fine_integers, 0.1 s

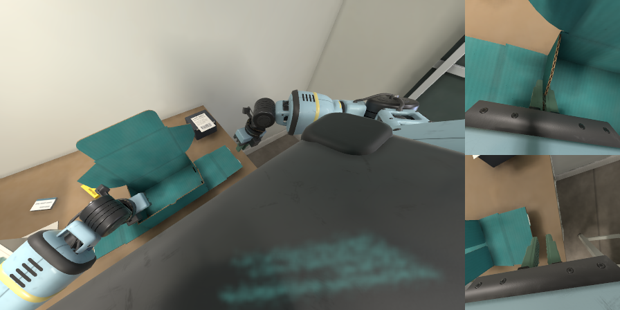R 443 -319 77, 26 19 -95, -3 -98 -20, 15. L 474 114 22, 43 -10 -90, -3 -99 10, 2. Base. Camera 126 -44 586, 48 -35 -80, -59 -81 0
44263,-31910,7682,-29167,849,-3861,1529,47362,11429,2242,29662,-143,6681,242,0,0,0

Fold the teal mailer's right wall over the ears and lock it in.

44379,-32142,4879,-28899,914,-3658,1529,47274,11423,1720,29591,-142,6808,0,3,-7,1
